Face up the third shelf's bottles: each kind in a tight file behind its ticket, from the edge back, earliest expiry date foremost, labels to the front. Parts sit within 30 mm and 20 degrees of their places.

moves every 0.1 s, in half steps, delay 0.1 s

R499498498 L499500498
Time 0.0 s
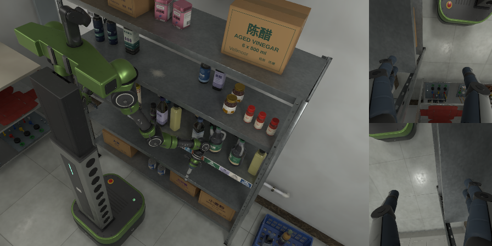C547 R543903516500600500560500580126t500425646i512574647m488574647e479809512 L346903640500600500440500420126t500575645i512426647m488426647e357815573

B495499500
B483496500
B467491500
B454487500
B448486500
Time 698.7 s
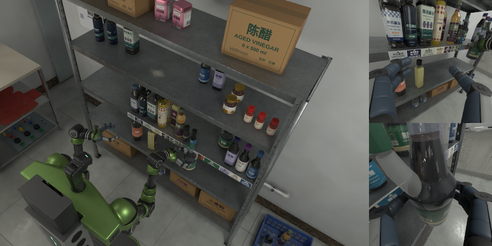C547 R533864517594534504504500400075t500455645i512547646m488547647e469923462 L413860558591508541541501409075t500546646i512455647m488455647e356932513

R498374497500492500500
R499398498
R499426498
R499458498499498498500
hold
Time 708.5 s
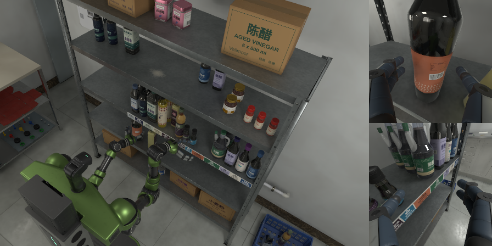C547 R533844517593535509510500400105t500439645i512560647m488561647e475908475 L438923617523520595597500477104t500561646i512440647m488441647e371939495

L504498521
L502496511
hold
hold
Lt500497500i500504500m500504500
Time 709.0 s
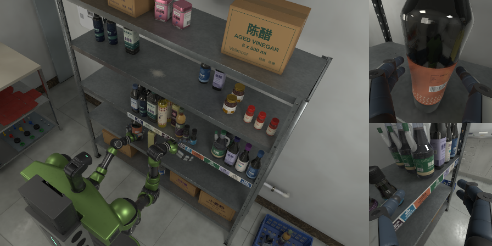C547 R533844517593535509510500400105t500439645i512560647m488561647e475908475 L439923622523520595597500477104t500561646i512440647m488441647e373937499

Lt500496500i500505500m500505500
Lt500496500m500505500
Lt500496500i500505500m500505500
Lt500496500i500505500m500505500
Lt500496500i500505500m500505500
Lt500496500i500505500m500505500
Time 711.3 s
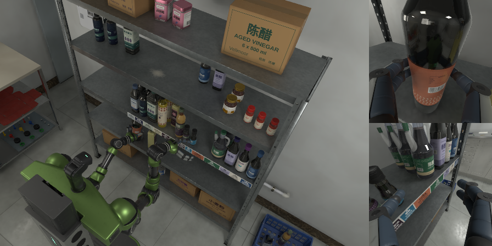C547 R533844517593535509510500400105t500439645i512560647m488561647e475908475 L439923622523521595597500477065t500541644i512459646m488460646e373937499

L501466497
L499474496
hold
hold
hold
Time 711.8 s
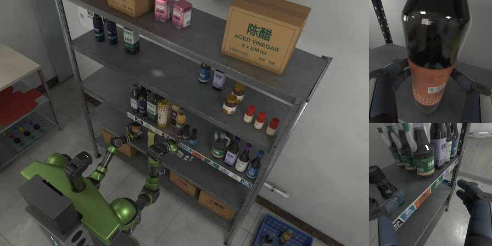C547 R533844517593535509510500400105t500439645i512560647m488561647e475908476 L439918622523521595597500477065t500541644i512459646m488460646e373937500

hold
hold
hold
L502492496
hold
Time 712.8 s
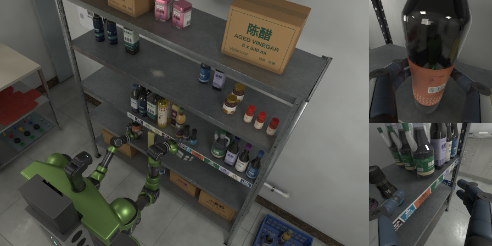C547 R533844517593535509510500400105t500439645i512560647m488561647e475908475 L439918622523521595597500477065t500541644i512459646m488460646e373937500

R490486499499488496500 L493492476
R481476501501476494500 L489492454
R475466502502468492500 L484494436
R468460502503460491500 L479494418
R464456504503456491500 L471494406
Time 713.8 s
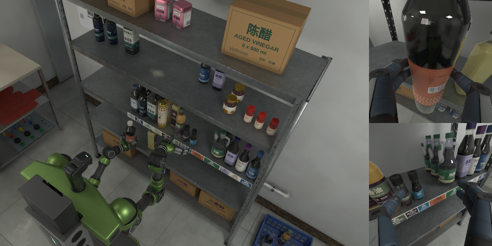C547 R522831520583524550552500414104t500439645i512560647m488560647e484904475 L430917595525520595597500474065t500541644i512459646m488460646e363943478

R449454481509452492500 L528408423500540500500
R445456474509452492500 L538398431502546499500
R441456469510452493500 L545394434502548499500
R436454461508452494500 L545392434502550499500
R430452453508452494500 L545392434500550500500
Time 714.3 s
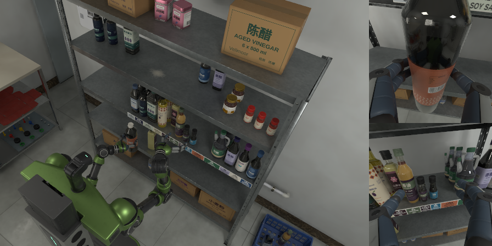C547 R511822518562515577578500437104t500439645i512560647m488560647e496898472 L436900579550521584586500449065t500541644i512459646m488460646e364943480

R425454444508452494500 L545392434500550500500
R421454439511452495500 L545392434500550500500
R417454437512452497500 L545392434502550499500
R417454437511452498500 L546392436502550499500
R419456439511454498500 L546392436500548500500
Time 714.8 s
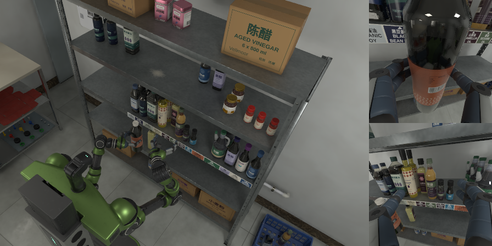C547 R493811506530506595595500470104t500439645i512560647m488560647e513888464 L447876563579521558560500420065t500541644i512459646m488460646e374935503

R425458442511456498500 L546392436500548500500
R440466453510464501500 L546394436500548500500
R457474464507474500500 L546394436502550499500
R475484481 L546394436502550499500
L546394436500548500500
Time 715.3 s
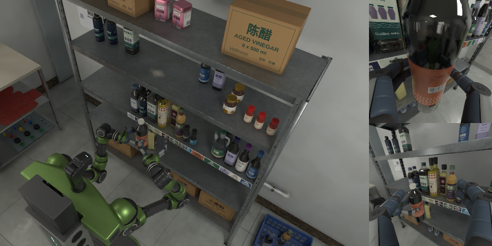C547 R480804497505500600600500495104t500439645i512560647m488560647e520884458 L457857550593521531531500405065t500541644i512459646m488460646e384924519

L546394436500548500500
R496496498500498500500 L546394436499548498500
L546396436499548498500
R498498497 L546396436499548498500
L546398438502546499500
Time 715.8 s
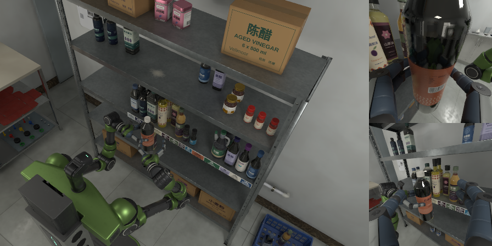C547 R478804496502500600600500498104t500439645i512560647m488560647e521883458 L468835536598521496496500400065t500541644i512459646m488460646e398905532

L541404442502544499500
L532424455502534499500
L521444467499524498500
L509468482499512498500
L503482491
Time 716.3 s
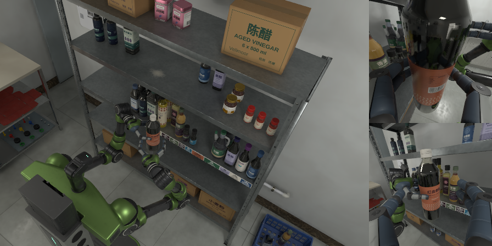C547 R479804495502500600600500498104t500439645i512560647m488560647e521883458 L477818524592521468467500406065t500541644i512459646m488460646e411886535

hold
hold
hold
hold
hold
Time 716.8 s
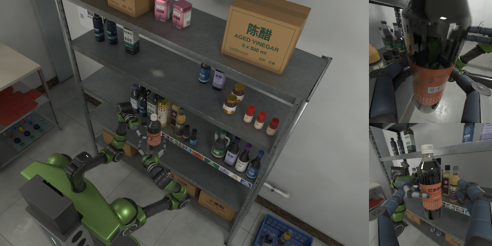C547 R479804496502500600600500498104t500439645i512560647m488560647e521883458 L477816523592521465465500406065t500541644i512459646m488460646e413885535

R494498499 L494496499
L492496498
hold
hold
hold
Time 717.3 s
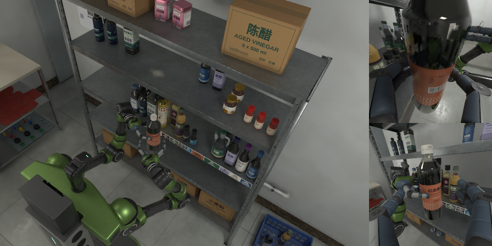C547 R478804496502500600600500498104t500439645i512560647m488560647e521883458 L477817523592520466465500406065t500541644i512459646m488460646e412885535

hold
R496498505
R497498517
R496498534
R496498548
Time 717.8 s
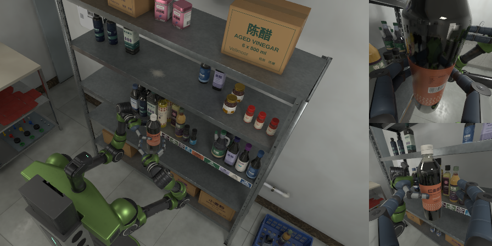C547 R478804497502500600600500498104t500439645i512560647m488560647e520883459 L477817523592521466465500406065t500541644i512459646m488460646e412885535

R497498557500500500500
R497498557
R497498553
R498498547
R497498543
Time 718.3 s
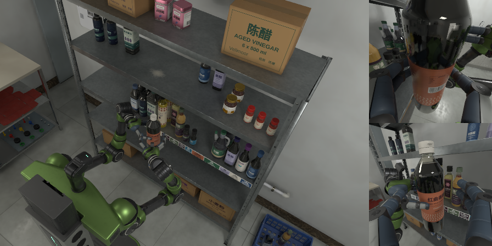C547 R478804508502500600600500498104t500439645i512560647m488560647e511886468 L477817523592520466465500406065t500541644i512459646m488460646e412885535

R497498543
R498498540
R498498537
R497498528
R498498518
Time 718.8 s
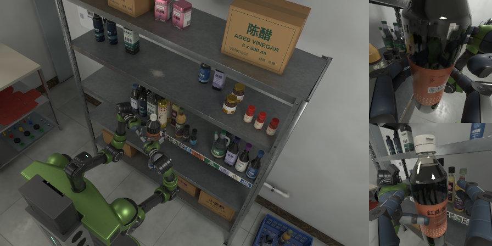C547 R478803518502500600600500498104t500439645i512560647m488560647e504888473 L477817523592520466465500406065t500541644i512459646m488460646e412885535

R497498509
hold
hold
Rt500505500i500496500m500496500
Rt500506500i500495500m500495500
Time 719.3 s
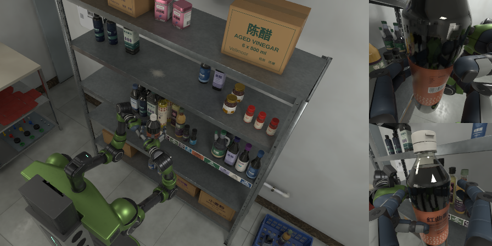C547 R478804521502500600600500498104t500439645i512560647m488560647e502888474 L477817523592520466465500406065t500541644i512459646m488460646e412885535

Rt500506500i500495500
Rt500506500i500495500m500495500
Rt500506500i500495500m500495500
Rt500506500i500495500m500495500
Rt500506500i500495500m500495500
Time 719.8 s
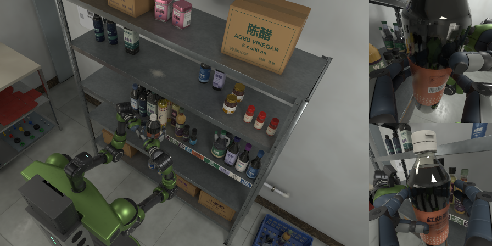C547 R478804521502500600600500498089t500447645i512554646m488553647e502888474 L477817523592520466465500406065t500541644i512459646m488460646e412885535

Rt500506500i500495500m500495500
Rt500506500i500494500m500495500
Rt500500501i500495500m500495500
Ri500495500m500495500
Ri500500501m500495500 Lt500463490i500534491m500534491
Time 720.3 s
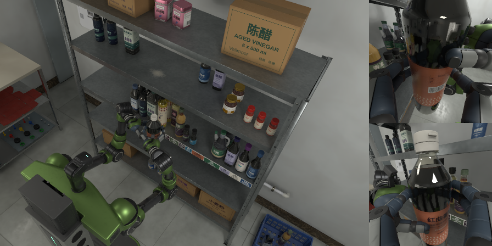C547 R478803521502500600600500498077t500452645i512547646m488546647e502888474 L477817523592521466465500406065t500541644i512459646m488460646e412885535

Ri500501500m500495500
Rt500508500i500494500m500495500
Rt500524497i500481498m500484498
Rt500538491i500470495m500472495
Rt500541489i500468494m500469494
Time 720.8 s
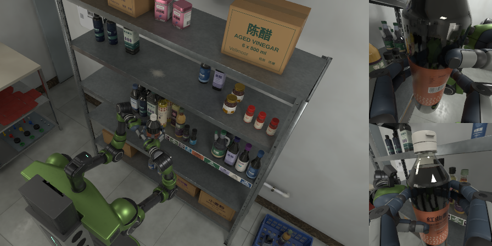C547 R478803521502500600600500498074t500453646i512544647m488544647e503888474 L477817524592520466465500406065t500541645i512459646m488460646e412885535

Rt500541488i500466493m500466493
Ri500465493
hold
Rt500539489
hold
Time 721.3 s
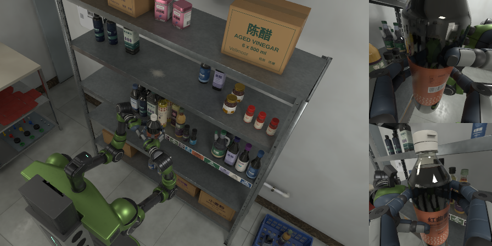C547 R478804521502500600600500498071t500456645i512544646m488543646e502888474 L477817523592521466465500406065t500541645i512459646m488460646e412885535

L496498498t500471494i500526495m500526495
Lt500490499i500509499m500509499
Lt500501500i500499500m500499500
Lt500502500i500498500m500498500
Lt500502500i500497500m500497500
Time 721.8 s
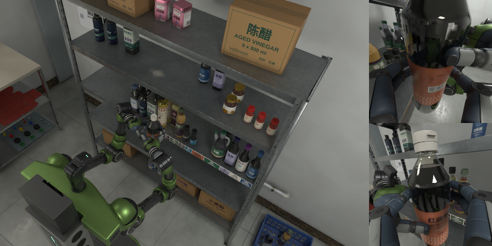C547 R478804521502500600600500498070t500456645i512543647m488543647e502888474 L477817523592520466465500406070t500544645i512456646m488457646e412886535

Lt500503500i500497500m500497500
L497500499t500511500i500489500m500489500
Lt500514500i500487500m500487500
Lt500510500i500491500m500490500
Lt500504500i500497500m500496500
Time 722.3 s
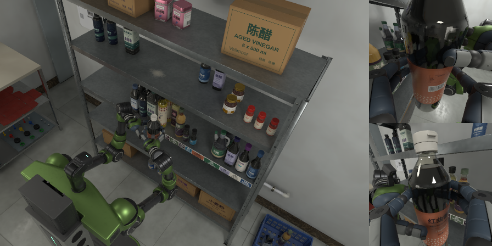C547 R478804521502500600600500498069t500457645i512543647m488542647e502888474 L477817524592520466465500406089t500553645i512447647m488448647e412885535

L496498498
L488498501
L477498506
L458498513
L442500517
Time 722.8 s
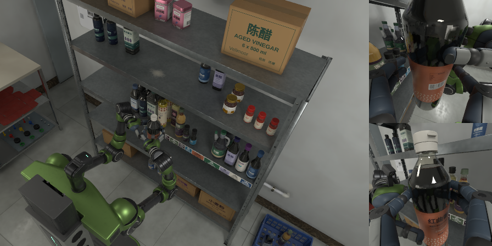C547 R479804521502500600600500498069t500457645i512543647m488542647e502888474 L476817524592520466465500406097t500558645i512444647m488444647e411886536

L427500524
R499494498 L420504527500498500500
R508496497501504502500 L416518532500490500500
R522500497501510502500 L413536536501482497500
R543506496500522500500 L411556543499472496500
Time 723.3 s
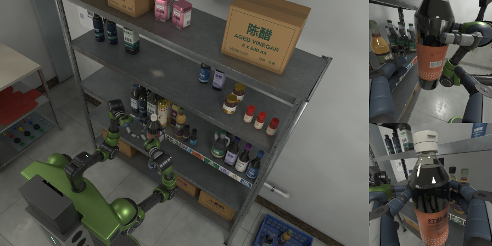C547 R479804521503500600600500497069t500457645i512543647m488542647e503889473 L460819530593520469468500405097t500557645i512444647m488444647e398890542

R563512497500532500500 L408572546498464494500
R579516496502538499500 L406582550498458494500
R589518496502542499500 L407584548500456493500
R593518496502544499500 L408584549501456494500
R594518497500546500500 L408584549501456494500
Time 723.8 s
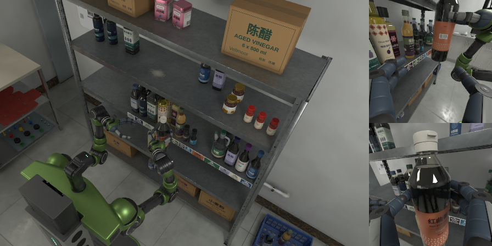C547 R493807521524500597597500476069t500457645i512543647m488542647e504892470 L442833541598516492492500400097t500557645i512444647m488444647e381906539

R592518497500546500500 L408584549501456494500
R593518498500546500500 L408584549500456493500
R593518498500546500500 L411582547501458494500
R594518497502546499500 L419576544501460494500
R590516498502544499500 L437560535502468496500
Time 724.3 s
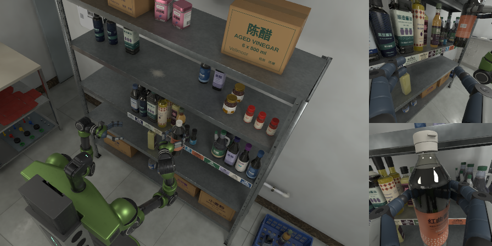C547 R514812520554500584584500446069t500457644i512543647m488542647e502897468 L423851552596511525525500403097t500557645i512444647m488444647e362925525

R583516498502540499500 L453542524501476497500
R564510498500532500500 L474522512
R544506497500524500500 L488510503500494500500
R522498497
R508496497
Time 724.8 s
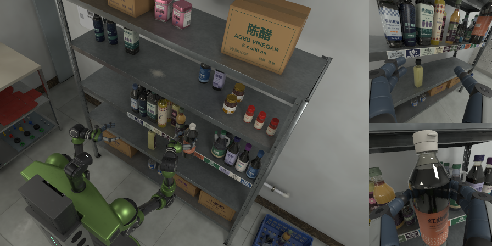C547 R532817520576501565565500424069t500457644i512543647m488542647e499902467 L414860558591509540540500409097t500557645i512444647m488444647e356932514

hold
hold
hold
hold
hold
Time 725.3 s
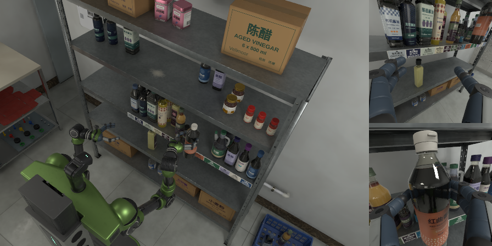C547 R533817520576501565565500424069t500457644i512543647m488542647e499902467 L413860558591509540540500409097t500557645i512444647m488444647e356932514

L501496497
hold
hold
hold
R504494502
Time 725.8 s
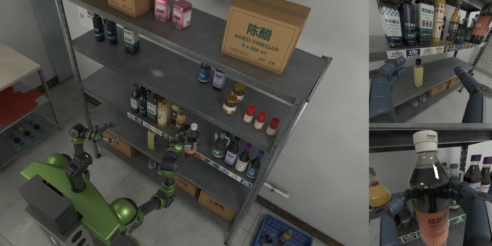C547 R533817520576501565565500424069t500457644i512543647m488542647e499902467 L414860558591509540540500409097t500557645i512444647m488444647e356932514

R513494508502500499500
R528492520
R540494531
R548492540
R553494544
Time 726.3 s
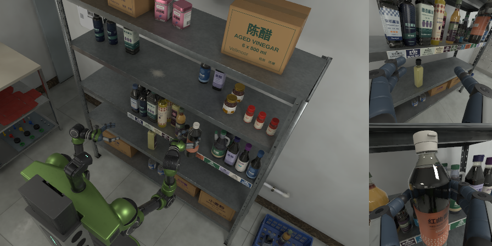C547 R537817523576500565565500424069t500457644i512543647m488543647e500902467 L414860558591509540540500409097t500557645i512444647m488444647e356932514

R552492542
R550492539
R546492537
R542494534
R538498532
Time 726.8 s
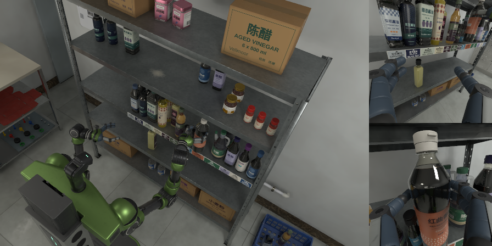C547 R548816533576500565565500424069t500457644i512543647m488542647e502899467 L414860558591509540540500409097t500557645i512444647m488444647e356932514

R535504527
R528510520
R519516514
R510516508
R505512504502502499500
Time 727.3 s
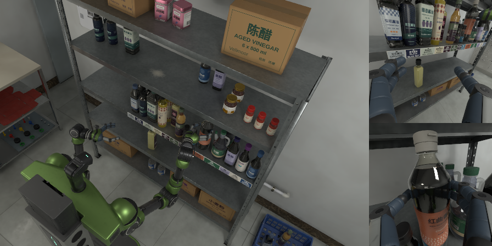C547 R556819539576500565565500424069t500457644i512543647m488542647e503898466 L414860558591509540540500409097t500557645i512444647m488444647e356932514

R502504499
R499500498
hold
Rt500529494i500474495m500474495
Rt500510499i500491499m500491499
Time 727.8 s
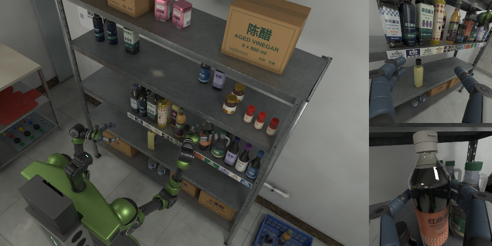C547 R557821540577500564564500423069t500457644i512543647m488542647e502900465 L414860558591509540540500409097t500557645i512444647m488444647e356932514

Rt500499500i500501500m500501500
Rt500498500i500502500m500502500
Rt500498500i500503500m500503500
Rt500498500i500503500m500503500 L499500498
Rt500491501i500510500m500510500
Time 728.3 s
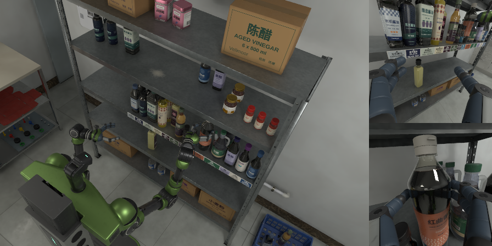C547 R556820540577499564564500423077t500452644i512546647m488546646e502900466 L413860558591509540540500409097t500557645i512444647m488444647e356932514

Rt500491501i500507500m500508500
Rt500492501m500505500
Rt500498500
Rt500501500
Rt500502500
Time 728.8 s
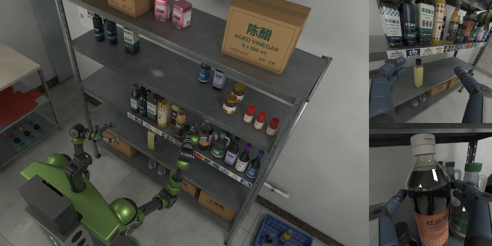C547 R556821540577499564564500423093t500443646i512554647m488553647e502900465 L414860558591509540540500409097t500557645i512444647m488444647e356932514

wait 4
R501498497
L499498498
hold
hold
R492500491 L507510500500496500500t500494501i500504500m500504500
R483500482 L518528502499490503500i500505500m500505500
R465500468 L537556509499482503500t500494500i500505500m500505500
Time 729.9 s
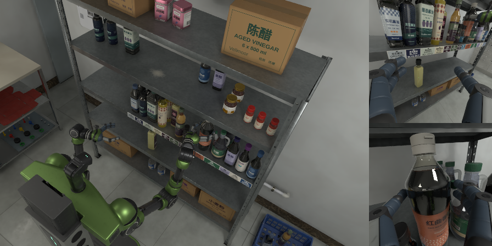C547 R556821540577499564564500423092t500445645i512554647m488553647e502900465 L414860558591509541541500409095t500557645i512444647m488444647e356932513

R452498457 L552578513499474506500t500495500i500505500m500505500
R440498449500498500500 L564598517497470507500t500496500i500505500m500505500
R436500444 L570606518496466508500t500491500i500508500m500508500
R435502445 L573612519494464506500t500499500i500503500m500502500
R439500447498500501500 L573612519494464506500t500490499i500508500m500508500
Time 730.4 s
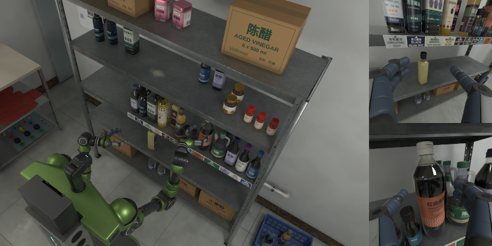C547 R547821531576499564564500424092t500445645i512554647m488553647e500904464 L425877562582513556556500417078t500548646i512452647m488452647e361940496

R451500458 L573614519494464506500t500503500i500499500m500499500
R465498468 L574614521494464506500
R481500482 L574614521494464506500
L575614522494464506500
L575614522493464504500
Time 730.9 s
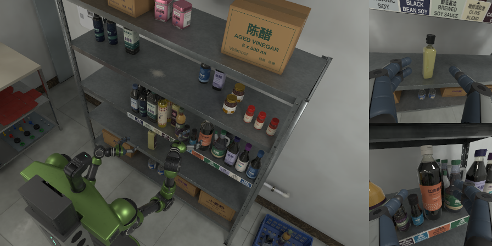C547 R537821523576500565565500424092t500445645i512554647m488553647e498906464 L440901567564519575576500435076t500547646i512454647m488454647e361944476

L573612523493464504500m500499500
L571600527493466504500
L565584533495472503500
L550556536496480501500
L534534533
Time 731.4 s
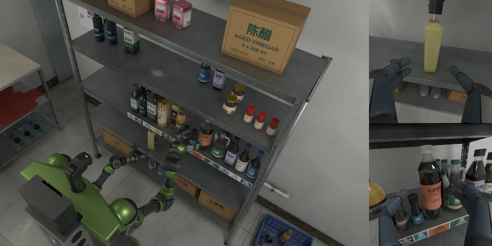C547 R537822523576500564564500424092t500445645i512554647m488553647e498906464 L455924573542525587590501456078t500548646i512454647m488453647e363944473

L516512521
L507504510
L502500503500500500500
hold
hold
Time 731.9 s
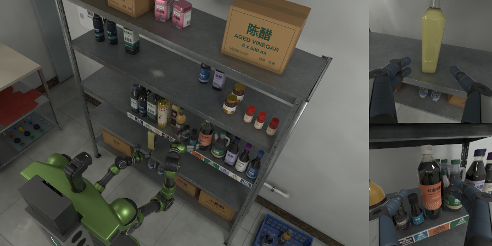C547 R537821523576500564564500424092t500445645i512554647m488553647e498906464 L459928578538526589592500461078t500548646i512454647m488453647e366943476

R497498499 L499498498
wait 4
R497498499
hold
hold
L502498506
L506498516
L514498532500498500500
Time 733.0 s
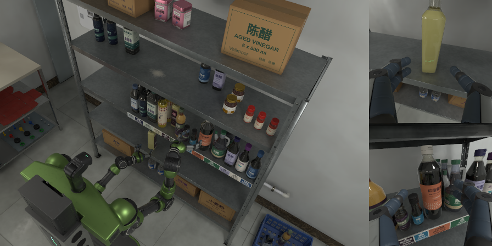C547 R536821523576500564564500424092t500445645i512554647m488553647e497906464 L460929579538526589592500461078t500548646i512454647m488453647e367943477

L520498544
L525498556500496500500
L524498558
L522498555
L519498547
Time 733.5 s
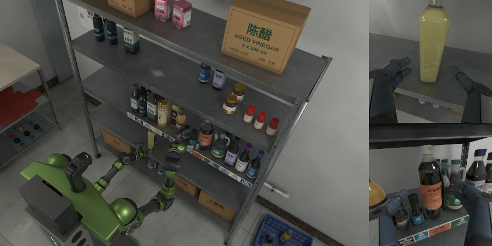C547 R537821523576500564564500424092t500445645i512554647m488553647e497906464 L464929589536526589593500462078t500548646i512454647m488453647e372942484

L517498544
L515496541
L514498539
L512498533
L509498525
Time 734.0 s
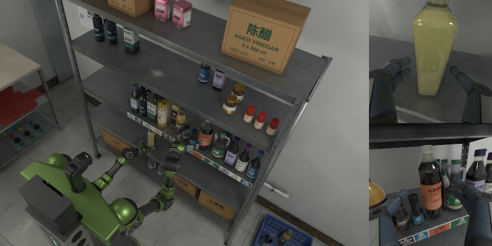C547 R536821523576500564564500424092t500445645i512554647m488553647e497906464 L468929598536526589593500462078t500548646i512454647m488453647e377939491

L507498517
hold
hold
hold
Lt500496500i500504500m500504500
Lt500495500i500505500m500505500
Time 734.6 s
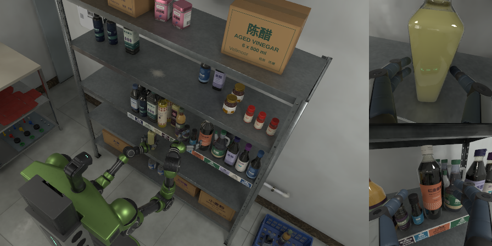C547 R536821523576500564564500424092t500445645i512554647m488553647e497906464 L469928601536526590593500462078t500548646i512454647m488453647e379938494

Li500505500m500505500
Lt500495500i500505500m500505500
Lt500495500i500505500m500505500
Lt500495500i500505500m500505500
Lt500495500i500505500m500505500
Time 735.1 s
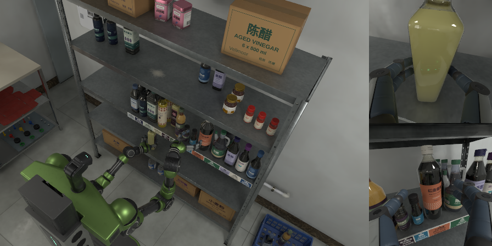C547 R536821523576500564564500424092t500445645i512554647m488553647e497906464 L469928601536526589593500462063t500541646i512461647m488460647e379938494

Lt500495500i500505500m500505500
Lt500495500i500505500m500505500
L500498500t500495500i500499500m500501500
Lt500492498i500506499m500506499
Lt500477493i500518496m500518496
